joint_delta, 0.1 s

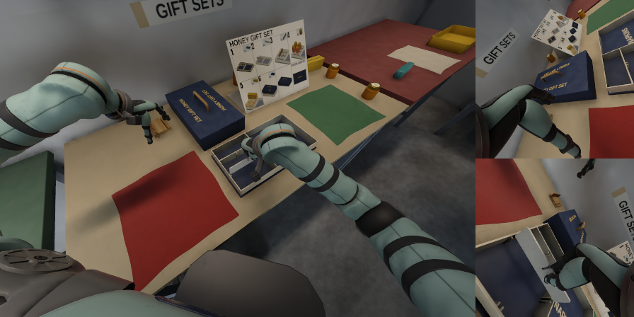R joints 58 16 -46 108 60 -104 47, 477 61 73, 19 -11 -97, 59 80 3, 0, tips 13 33 104, 17 43 106, 1 42 104. L joints 21 87 3 130 96 -91 74, 446 340 184, 0 0 -100, -100 0 0, 81, tips 13 10 103, 18 -89 104, 3 -90 105. Torso joints 200. Base. Camera 164 20 509, 56 16 -82, 22 -97 -4

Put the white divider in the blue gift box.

R498501501500499504498500t503527486i499480490m502492496 B500500500
